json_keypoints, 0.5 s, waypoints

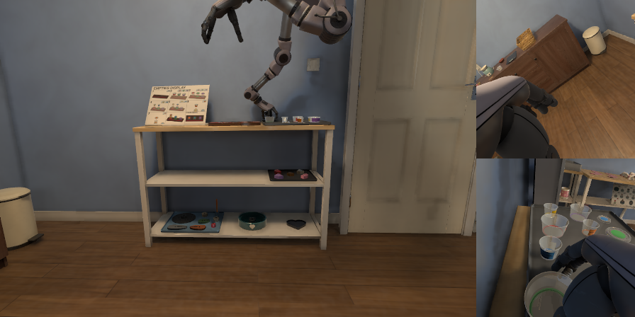R 98 -588 836, -19 -38 -90, -89 45 -1, 76, tips 15 1 125, 25 93 126, 5 92 125, -11 40 66, -27 38 59. L 346 287 1141, 0 0 -100, -100 0 0, 96, tips 15 12 123, 26 -105 124, 5 -106 125, -16 -106 122, -40 -102 103. Base. Camera 278 1209 913, 3 -98 -20, -100 -2 -2
{"right": {"points": [121.1, -542.0, 944.6, 141.4, -609.6, 836.2, 55.5, -565.9, 835.8], "thumb": [15.2, 1.1, 124.7], "index": [24.7, 92.7, 125.5], "middle": [5.0, 92.5, 125.3], "ring": [-11.3, 39.6, 66.1], "little": [-27.0, 37.6, 59.4]}, "left": {"points": [346.4, 287.0, 1261.0, 288.4, 287.0, 1141.0, 404.4, 287.1, 1141.0], "thumb": [15.0, 12.0, 123.1], "index": [25.9, -105.4, 124.4], "middle": [5.0, -106.2, 125.3], "ring": [-16.1, -106.3, 121.7], "little": [-39.7, -102.0, 103.2]}, "base": [0.0, 0.0, 0.000]}

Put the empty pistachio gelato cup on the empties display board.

{"right": {"points": [121.3, -543.2, 945.2, 134.9, -606.3, 836.1, 61.9, -569.6, 836.3], "thumb": [15.3, 6.1, 124.7], "index": [24.2, 82.9, 125.5], "middle": [5.0, 82.5, 125.3], "ring": [-11.1, 40.1, 66.1], "little": [-27.0, 37.6, 60.1]}, "left": {"points": [346.0, 287.2, 1261.3, 288.0, 287.1, 1141.3, 404.0, 287.2, 1141.2]}, "base": [-0.1, 0.2, -0.001]}
